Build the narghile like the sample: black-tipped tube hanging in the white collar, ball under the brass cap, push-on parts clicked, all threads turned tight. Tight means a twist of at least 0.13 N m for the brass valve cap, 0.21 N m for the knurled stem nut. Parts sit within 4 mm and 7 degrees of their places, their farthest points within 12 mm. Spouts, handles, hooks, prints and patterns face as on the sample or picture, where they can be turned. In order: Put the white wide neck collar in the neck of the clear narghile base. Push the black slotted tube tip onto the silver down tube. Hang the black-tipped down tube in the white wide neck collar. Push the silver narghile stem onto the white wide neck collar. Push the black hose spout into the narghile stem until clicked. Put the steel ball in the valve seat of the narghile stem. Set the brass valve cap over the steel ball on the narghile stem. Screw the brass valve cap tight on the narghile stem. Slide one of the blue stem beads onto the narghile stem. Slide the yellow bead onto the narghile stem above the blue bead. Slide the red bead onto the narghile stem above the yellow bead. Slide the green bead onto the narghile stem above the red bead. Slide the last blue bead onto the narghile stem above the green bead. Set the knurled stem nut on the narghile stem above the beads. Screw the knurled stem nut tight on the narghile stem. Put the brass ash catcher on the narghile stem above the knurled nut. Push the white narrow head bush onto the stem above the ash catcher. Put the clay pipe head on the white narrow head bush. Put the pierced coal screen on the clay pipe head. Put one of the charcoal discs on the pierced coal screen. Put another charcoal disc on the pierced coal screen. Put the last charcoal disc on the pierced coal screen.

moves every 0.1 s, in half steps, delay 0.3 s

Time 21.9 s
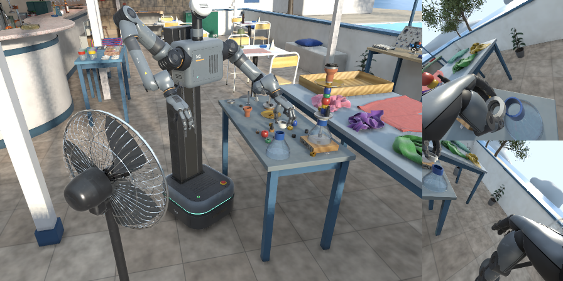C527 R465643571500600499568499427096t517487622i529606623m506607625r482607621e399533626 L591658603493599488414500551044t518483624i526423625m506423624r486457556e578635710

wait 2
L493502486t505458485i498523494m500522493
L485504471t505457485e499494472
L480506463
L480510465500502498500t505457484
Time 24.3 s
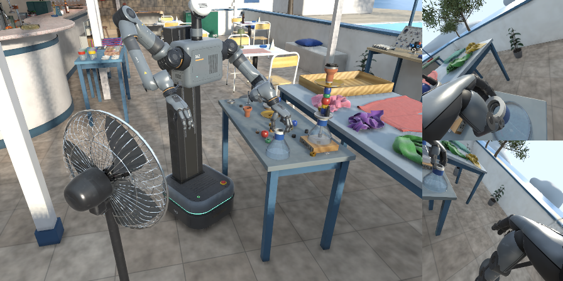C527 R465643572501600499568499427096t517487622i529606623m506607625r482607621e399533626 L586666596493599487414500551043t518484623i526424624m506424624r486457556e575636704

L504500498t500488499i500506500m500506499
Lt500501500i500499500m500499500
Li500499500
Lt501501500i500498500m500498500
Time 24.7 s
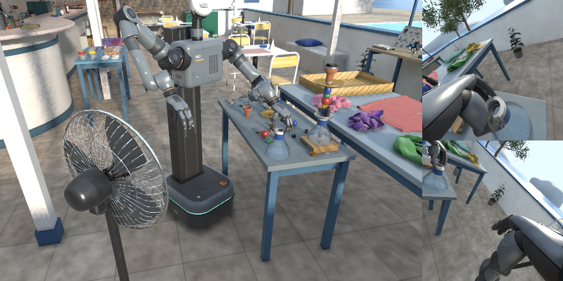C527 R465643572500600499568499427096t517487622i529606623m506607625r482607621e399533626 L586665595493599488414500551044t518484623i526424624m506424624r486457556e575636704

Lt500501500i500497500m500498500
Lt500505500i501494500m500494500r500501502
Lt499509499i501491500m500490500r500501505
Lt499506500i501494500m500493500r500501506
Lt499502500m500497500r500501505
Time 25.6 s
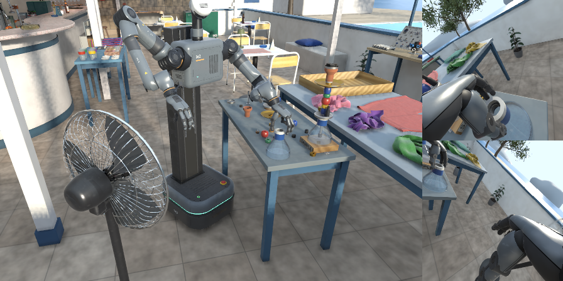C527 R465643571500600499568499427096t517487622i529606623m506607625r482607621e399533626 L586665595493599488414500551064t517494623i527414625m506414624r487459562e575636704

L531490559500478500500
L544514576502470500500t500495500i500505500m500505500
L552532586504466500500t500496500i500505500m500505500
L556540588502464500500t500496500i500505500
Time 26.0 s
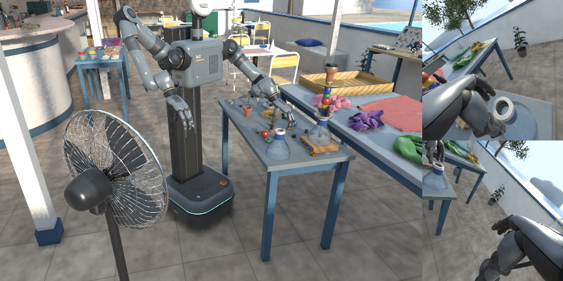C527 R465643571500600499568499427096t517487622i529606623m506607625r482607621e399533626 L589661600494599488411500545056t517490623i527417625m506417624r487460567e577635705

L558540585502464500500t500501500i500501500m500500501e495510558
L560538583504464500500t500491499i500504499m500504499r500500499e496504554
L562536583504464500500t500499500i500501500m500501500r500499500e494502548
L564534583502466500500t500493500i500504500m500504499r500500499e492502546
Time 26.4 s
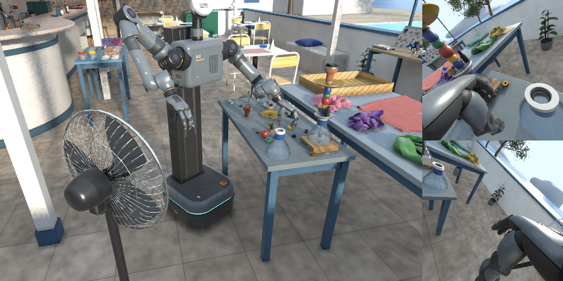C527 R465643571500600499569499427096t517487622i529606623m506607625r482607621e399533626 L601667619497599487402499520046t517485623i526423625m506423624r487460567e576638718

L566530583502466498500t500501501i500499501m500499501r500500501e494500542
L568526581502466498500t500501500i500499500m500499500e496498534
L572524581504466500500e497496528
L572524579504466500500e499496522
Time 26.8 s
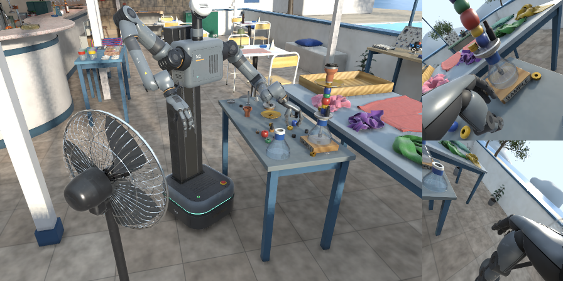C527 R465643571500600499569499427096t517487622i529606623m506607625r482607621e399533626 L615675637500599489400499494039t517481623i526425624m506425624r487459566e574639730

L572524577502466500500e501496518
L565524567502470500500e500496510
L554526554502474500500e502496502
L538524532502482498500
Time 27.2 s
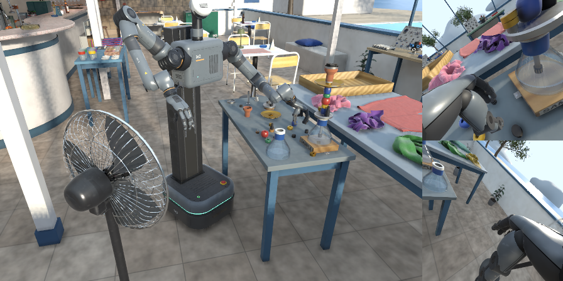C527 R465643571500600499569499427096t517487622i529606623m506607625r482607621e399533626 L631681655503600491405499468043t517483623i526424624m506423624r487460567e574638737

L523520513500488498500
L510512504
hold
hold
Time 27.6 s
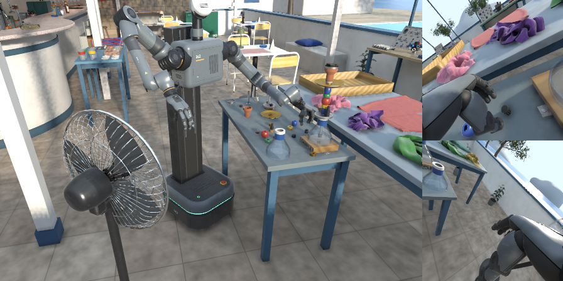C527 R465643571500600499569499427096t517487622i529606623m506607625r482607621e399533626 L641686665504600492412500452043t517483623i526424624m506423624r487460567e574638738

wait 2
L502514492t500495500i500504500m500505500
L505528486
L505532486i500504500
L506530490t500493499i500503499m500502499r500500499
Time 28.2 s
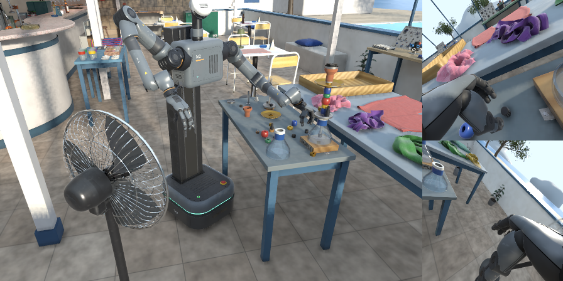C527 R465643571500600499568499427096t517487622i529606623m506607625r482607621e399533626 L642687665504600492413500451043t517483623i526424624m506423624r487460567e574638737

L502528494500500500500t500499500i500501500m500501500
L500524498t500497500i500502500m500502500
Lt501484496i499508499m500509498r500500498
Lt500499500i500503500m500502500r500500501
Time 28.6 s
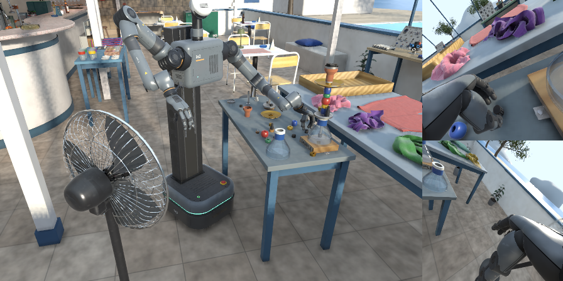C527 R465643571500600499568499427096t517487622i529606623m506607625r482607621e399533626 L643693662504600492413500451033t517477623i526428624m506428624r487460567e573639733

L500500500t501489498i500505499m500505499r500500499
Lt499509502i500497501m500497502r500500501
Lt500504501i500500501m500500501
Lt499501502i500502501m500503501
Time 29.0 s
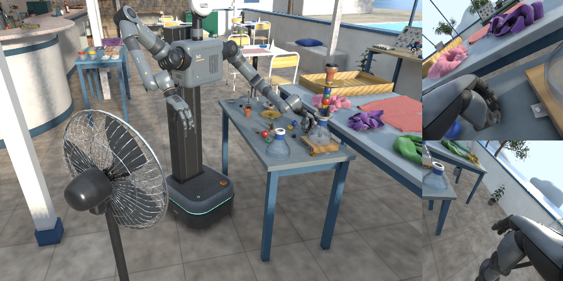C527 R465643571500600499568499427096t517487622i529606623m506607625r482607621e399533626 L643696662504600492413500451017t517467621i525434624m506434623r487460566e573640732

hold
Li500505500m500505500
Lt500494500i500505500m500505500
Lt500494500i500505500m500505500
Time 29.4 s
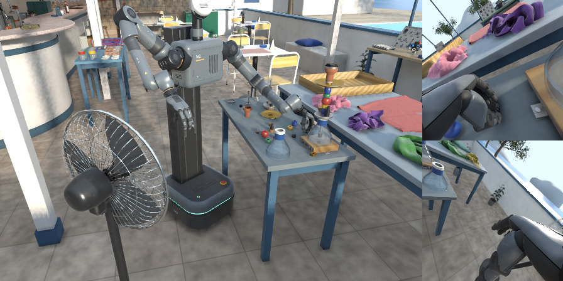C527 R465643571500600499568499427096t517487622i529606623m506607625r482607621e399533626 L643697662504600492413500451023t517472623i525433625m506433624r487460566e573640732

Lt500497499i500501500m500501500
Lt502484495i499507498m500506497r500500499
L500498500t504471487i499514494m500512493r500500497
L500484500t505463481i498519492m500518490
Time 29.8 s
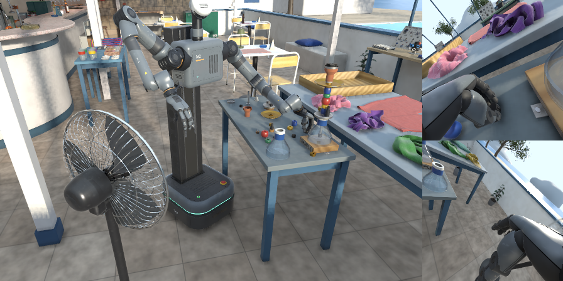C527 R465643571500600499569499427096t517487622i529606623m506607625r482607621e399533626 L643696662504600492413500451014t516469624i525437625m506438625r487460566e573640732

L496466500500502500500m500517491r500500497
L478448493500510500500t505465483i498521492m500518491r500500497
L457438488500520500500m500519491e503490532
L435442481500526500500r500500497e500490536
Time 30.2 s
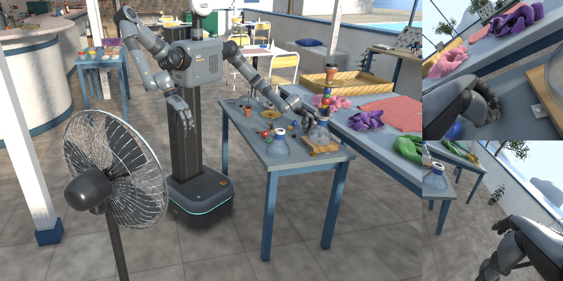C527 R465643571500600499568499427096t517487622i529606623m506607625r482607621e399533626 L643695662504600492413500451011t517465623i525438625m506439624r487460564e573640732

L417450476500530500500
L409454474500530502500r500500497
L409458472502530502500
L409460470500530502500e497498514
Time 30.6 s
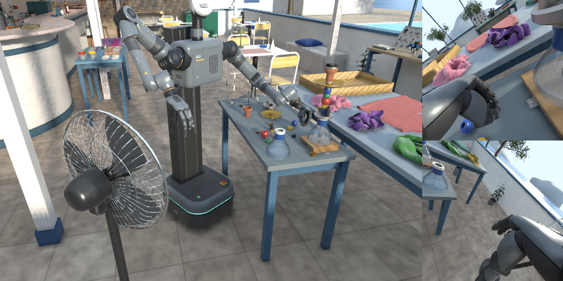C527 R465643571500600499569499427096t517487622i529606623m506607625r482607621e399533626 L634683659504600492407500463010t516465623i525438625m506439625r487460561e573638738

L407462470500530502500r500499498
L407462472500530500500
L407462472500530500500
L407464472500530502500r500498499
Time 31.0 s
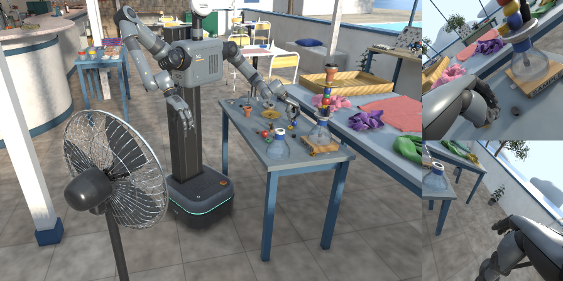C527 R465643571500600499568499427096t517487622i529606623m506607625r482607621e399533626 L614673653501600491401500485010t516465623i525438625m506439625r487460558e571638743

L411464472500530502500e505502486
L421468476500526502500e507500482
L435474481500522502500
L453482484500516502500
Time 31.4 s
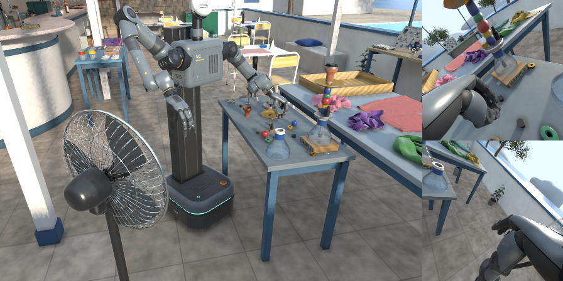C527 R465643571500600499568499427096t517487622i529606623m506607625r482607621e399533626 L596666648500600491400501505010t516465623i525438625m506439625r487459557e570639743

L472488491500510500500
L486494497
L496498498
hold
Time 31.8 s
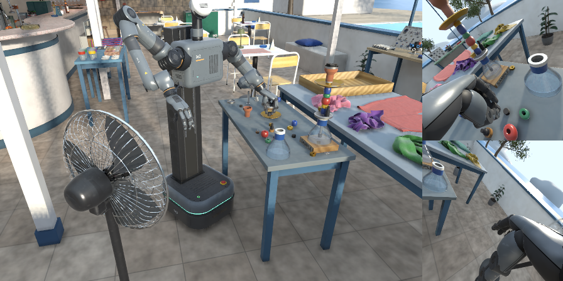C527 R465643571500600499568499427096t517487622i529606623m506607625r482607621e399533626 L580660644498600491403500523010t516465623i525438625m506439625r486457556e571640739

hold
hold
B500500504
B500500511
B500500520
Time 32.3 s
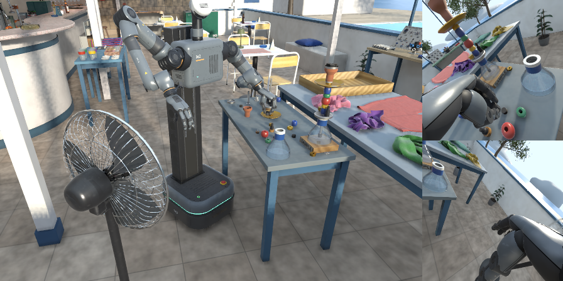C527 R465643571500600499568499427096t517487622i529606623m506607625r482607621e399533626 L577658643498600491403500526010t516465623i525438625m506439625r486457556e571640738

B500500528
L502500502 B500500535
R502500502 B500500542
L500500502 B500500549
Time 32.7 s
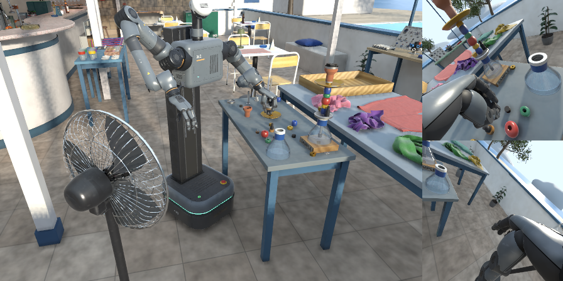C527 R470643571501600499571499430096t517487622i529606623m506607625r482607621e401533624 L579658647498600491402500522010t516465623i525438625m506439625r486457556e570640741

B500500555
R502498500 B500500561
B500500566
L500500502 B500500570
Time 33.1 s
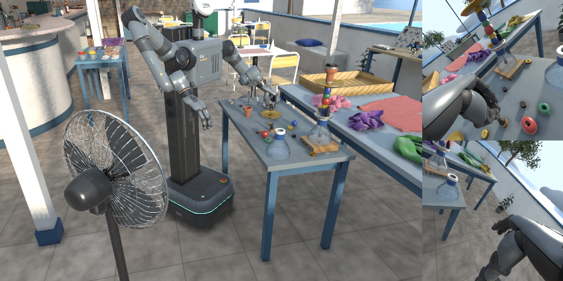C527 R488644573501600499580499440096t517487622i529606623m506607625r482607621e411533616 L585658662499600491400500509010t516465623i525438625m506439625r486457556e564640753

B500500574
B500500578
B500500581
B500500582
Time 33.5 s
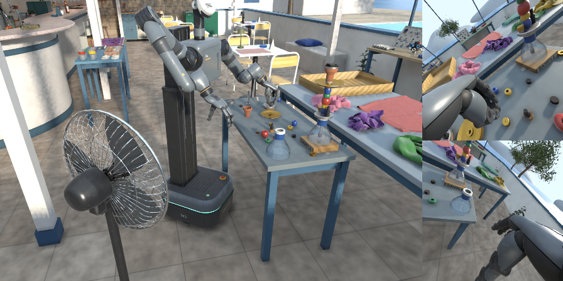C527 R513643579501600499591499458096t517487622i529606623m506607625r482607621e428533605 L590659686501600491401500488010t516465623i525438625m506439625r486457556e551640771

B500500583
B500500584
R500500500 Lt506466484i498521491m500519490 B500500583
B500500582
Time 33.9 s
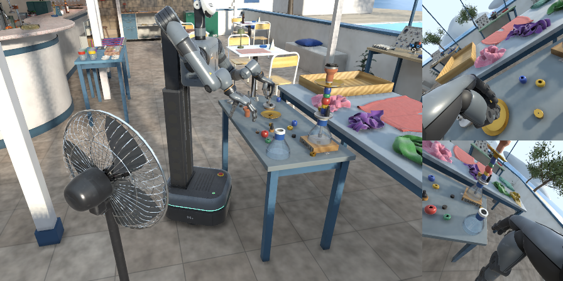C527 R541643592501600500598499481096t517487622i529606623m506607625r482607621e452533598 L589659716503600492406500465010t516465623i525438625m506439625r486457556e532640788

B500500579
B500500577
B500500573
B500500569
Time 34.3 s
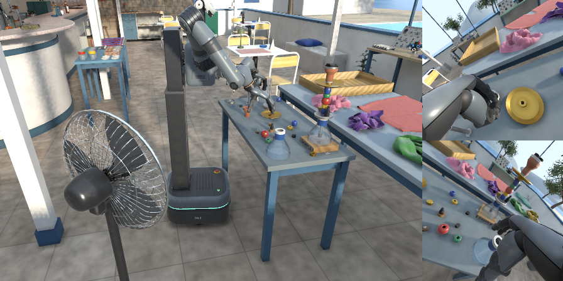C527 R565643613501600500600499506096t517487622i529606623m506607625r482607621e477533596 L581659745505600493418500442010t516465623i525438625m506439624r486457556e507640800

L500500500 B500500563
B500500557
B500500551
B500500545
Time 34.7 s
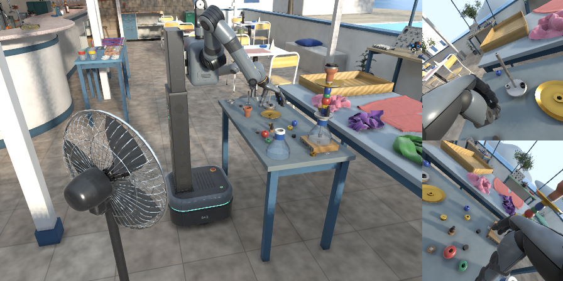C527 R581643636501600500596499527096t517487622i529606623m506607625r482607621e500533600 L569659768507600494433500426010t516465623i525438625m506439624r486457556e484640806

B500500539
R498500498 B500500531
L502500498 B500500523
B500500515
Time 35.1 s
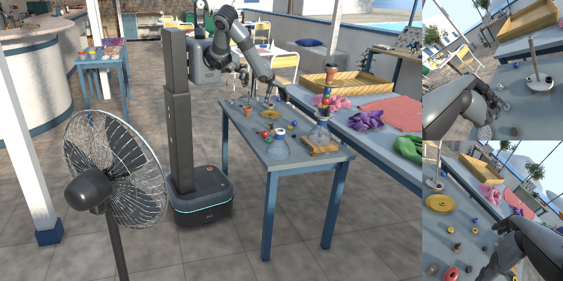C527 R589643653501600500591499542096t517487622i529606623m506607625r482607621e515533606 L557659782507600495445500417010t516465623i525438625m506439624r486457556e466640807

R500500498 B500500508
hold
hold
L500500502
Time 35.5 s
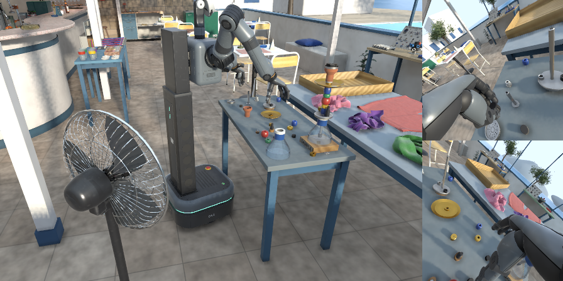C527 R592643661501600500588499547096t517487622i529606623m506607625r482607621e522533610 L552659787508600496450500413010t516465623i525438625m506439624r486457556e458640806

L506504510
L513510517
L523516529
L532520539500502500500
L534522539
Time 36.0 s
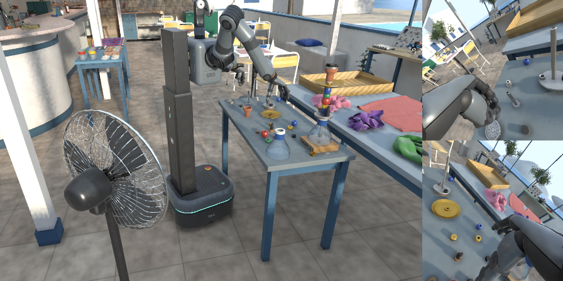C527 R592643661501600500588499548096t517487622i529606623m506607625r482607621e522533610 L552659788508600496450500413010t516465623i525438625m506439624r486457556e458640806

L531522531
L525516515
R500500500 L518510503
hold
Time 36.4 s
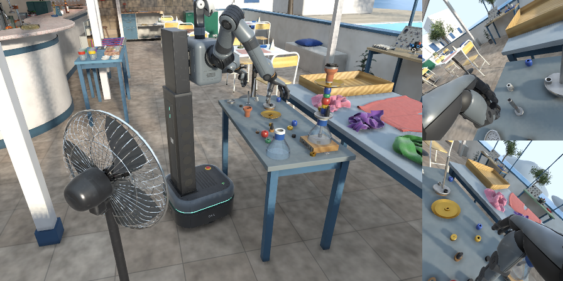C527 R592643661501600500588499548096t517487622i529606623m506607625r482607621e522533610 L558663794507600496450500414010t516465623i525438625m506439624r486457556e459639807

hold
hold
hold
L500500500
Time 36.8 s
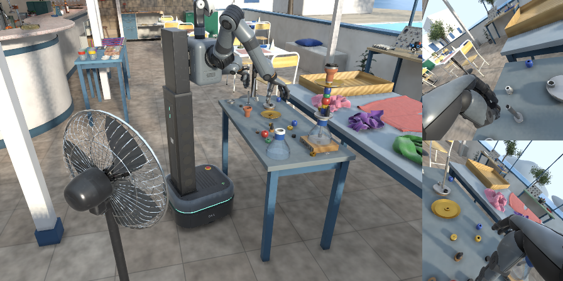C527 R592644661501600500588499548096t517487622i529606623m506607625r482607621e522533610 L563666797507600496449500414010t516465623i525438625m506439624r486457556e462639807

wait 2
L514506495506502500500t507463481i498523490m500521488
L526512489512502497500
L526520489510500498500
L522526491506500500500e520502497
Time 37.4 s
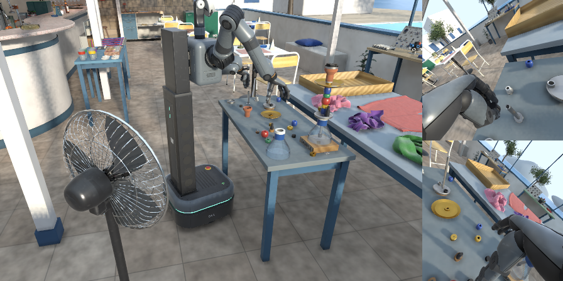C527 R592643661501600500588499548096t517487622i529606623m506607625r482607621e522533610 L563666797508600496449501414010t516465623i525438625m506439624r486457556e462639807

L512524495
L504520498
L498524498
L498534498
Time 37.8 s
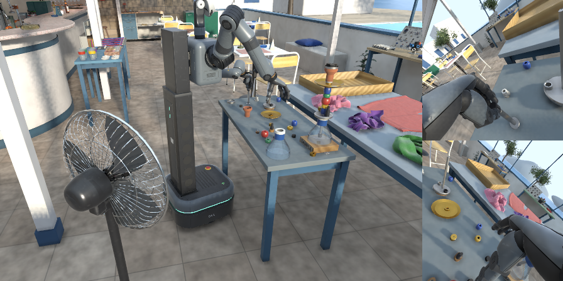C527 R592644661501600500588499548096t517487622i529606623m506607625r482607621e522533610 L568671795508600503449507414010t517465623i525438625m506439624r486457556e467640805

L496546498t506461479i498522491m500519490
L494552500496500504500
L492552500494500506500
L494550500496498506500
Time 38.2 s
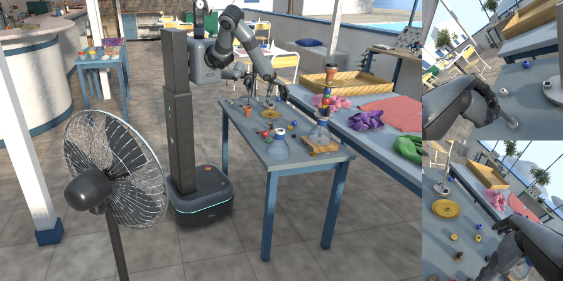C527 R592643660501600500588499548096t517487622i529606623m506607625r482607621e522533610 L568673794509600503449507414009t518465623i525438625m506441623r486457556e467640805

L496538500
L500518502t506469482i498526489m500509496
Lt507471484
hold
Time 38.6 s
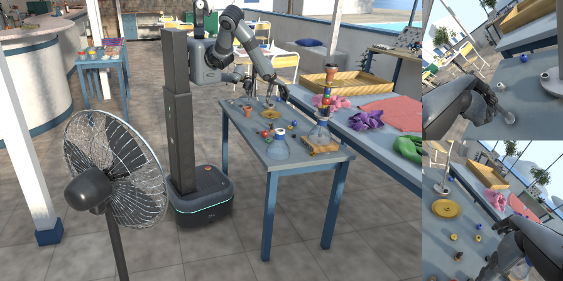C527 R592644661501600500588499548096t517487622i529606623m506607625r482607621e522533610 L567680794507600501449505414000t515457620i525437625m506451619r486457556e466642804

hold
hold
hold
L502504504500500500500
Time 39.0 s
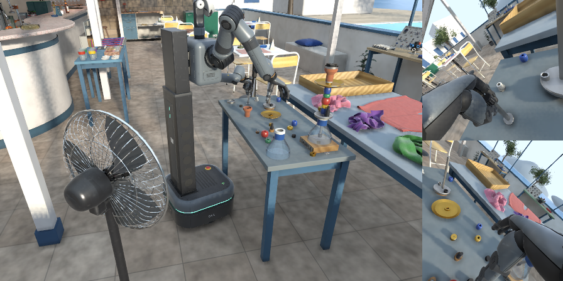C527 R592643660501600500588499548096t517487622i529606623m506607625r482607621e522533610 L567680794507600502449505414000t515457620i525436625m506451619r486457556e466642803

L506494506502500498500i498528488
L506478504e504492508
L502464502502500498500t508470484i498529488m500508496e504490510
L498466500e504492508
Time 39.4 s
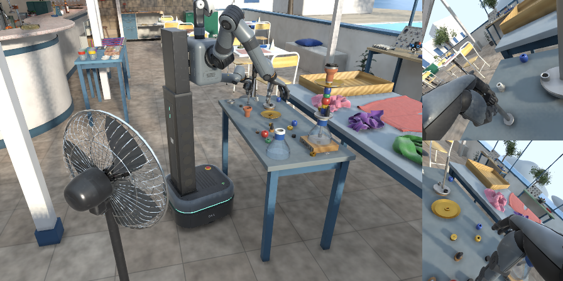C527 R592643661501600500588499548096t517487622i529606623m506607625r482607621e522533610 L568680794508600502449505414000t515457620i525436625m506452619r486457556e466642803

L500474498
L502486500t508469482i498530487m500509495
hold
hold
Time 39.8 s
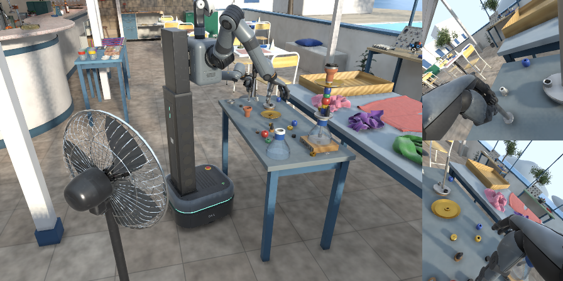C527 R592643661501600500588499548096t517487622i529606623m506607625r482607621e522533610 L568675795509600503450507414000t516457621i525436626m506452619r486457556e467641805

hold
hold
L498510500500500498500
L498522500500500496500
L498528500500500496500
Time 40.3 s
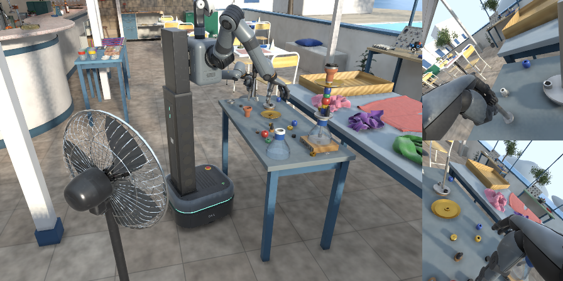C527 R592643661501600500588499548096t517487622i529606623m506607625r482607621e522533610 L568673795509600503450507414000t516457621i525436626m506453620r486457556e467640805

L498526500500502496500
L498520500
L500514500500500498500t506475488i498524491m500507496
Lt502491497i499508498m500502499
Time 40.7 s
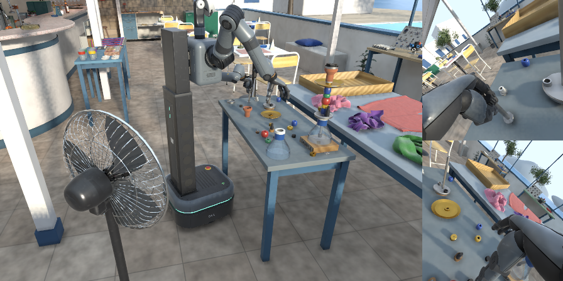C527 R592643661501600500588499548096t517487622i529606623m506607625r482607621e522533610 L568677795511599503450508414000t516457621i525436626m506453619r486457556e465641804

L500502500t500501500i500499500m500499500
Lt500501500i500499500m500498500
Lt499501500i500499500m500498500
Lt499502499i500499499m500497500
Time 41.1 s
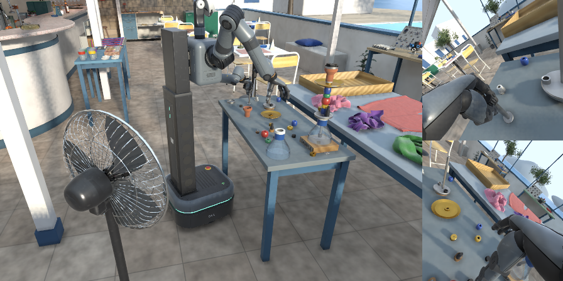C527 R592643661501600500588499548096t517487622i529606623m506607625r482607621e522533610 L568680795512599503449509414000t517458622i525436626m506453620r486457556e464642804

Lt499506500i500496499m500492501r500501502
Lt500514501i501492498m500484503r500501505
Lt500519502i501488499m500478504r500501505
Lt501516502i501493500m500482504r500501505
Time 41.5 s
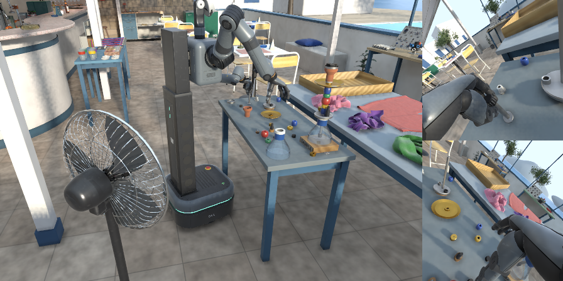C527 R592643661501600500588499548096t517487622i529606623m506607625r482607621e522533610 L568680795512599503449509414002t517460621i525433626m506450620r486457556e464642804

Lt500510501i500498500m500489502r500501505
Lt500505500i500502500r500501505
Lm500498500r500501504
hold
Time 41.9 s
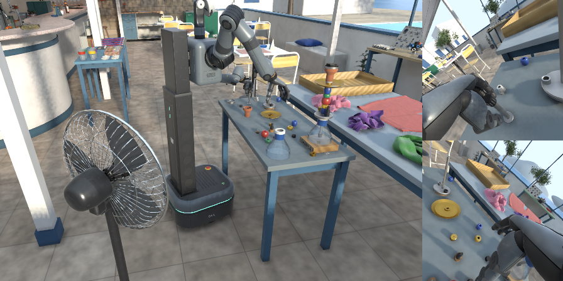C527 R592643661501600500588499548096t517487622i529606623m506607625r482607621e522533610 L568680795512599503449509414036t517478623i526423625m506428624r487458562e464642804

L500498500
L504490502
L508480506
L510474506498500504500
L510470504498500506500
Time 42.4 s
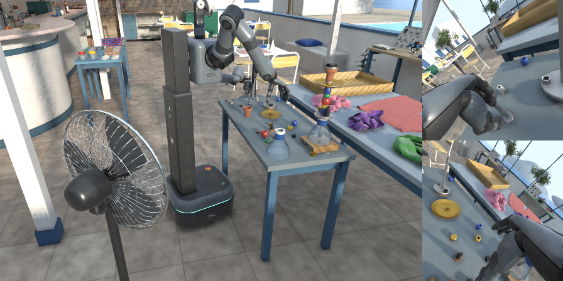C527 R592643661501600500588499548096t517487622i529606623m506607625r482607621e522533610 L568680795512599503449509414040t517481623i526425625m506425624r487460567e464642804

L508464502498500510500
L504462502497500514500
L502470500497500514500e530488507
L502480500498500510500
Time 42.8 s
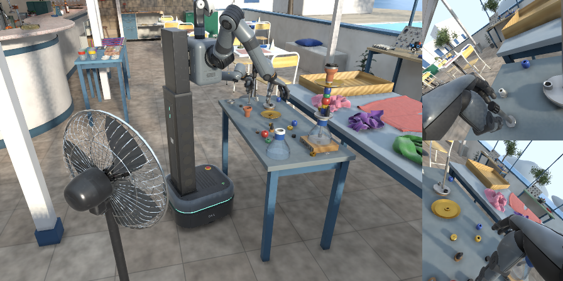C527 R592643661501600500588499548096t517487622i529606623m506607625r482607621e522533610 L570676796511599502449507414040t517481623i526425625m506425624r487460567e467641804

hold
L500498500
hold
hold
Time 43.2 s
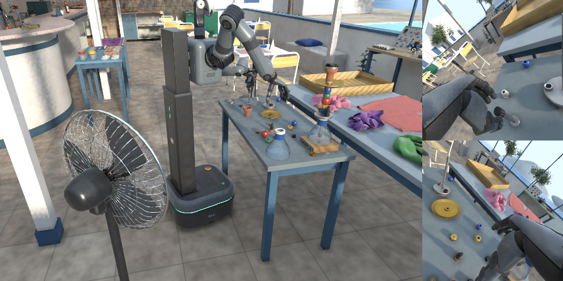C527 R592643661501600500588499548096t517487622i529606623m506607625r482607621e522533610 L571668796501600500449501414040t517481623i526425625m506425624r487460567e473639806

hold
Lt500495500i500505500m500505500
hold
Li500505500
Lt500496500i500505500m500505500
Li500505500m500505500
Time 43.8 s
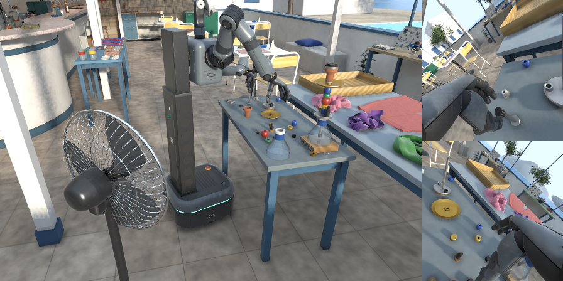C527 R592643661501600500588499548096t517487622i529606623m506607625r482607621e522533610 L571668796500600500449500414036t517479623i526427625m506427624r487460567e473639805

Lt500497500i500505500
Lt500497500i500505500m500505500
Lt500497500i500505500m500505500
Lt500497500i500505500m500505500
